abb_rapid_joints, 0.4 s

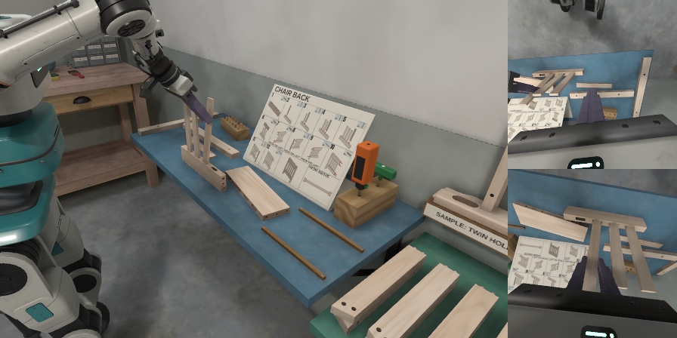R joints 115 8 -117 100 -108 57 -93, 540 39 213, 57 15 -81, -26 97 -1, 27. L joints 105 57 -82 110 -81 100 -106, 444 259 311, 16 -3 -99, -33 94 -9, 0. Torso joints 398. Base. Camera 316 -904 563, 33 81 -49, 93 -38 1
T_ROB_R: MoveAbsJ [114.5,8.2,-116.5,100.5,-108.1,56.7,-93.4], vmax, fine, tool0;
T_ROB_R: g_MoveTo 26.6;
T_ROB_L: MoveAbsJ [105.4,57.5,-81.7,110.1,-80.9,100.0,-106.2], vmax, fine, tool0;
T_ROB_L: g_MoveTo 0.0;
Set_torso [398.2];
Set_base [0.0,0.0,0.0];

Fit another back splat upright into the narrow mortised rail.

T_ROB_R: MoveAbsJ [115.7,8.5,-120.2,112.9,-125.6,59.8,-74.1], vmax, fine, tool0;
T_ROB_R: g_MoveTo 0.0;
T_ROB_L: MoveAbsJ [105.3,57.5,-81.7,110.1,-81.0,99.9,-106.2], vmax, fine, tool0;
T_ROB_L: g_MoveTo 0.7;
Set_torso [399.0];
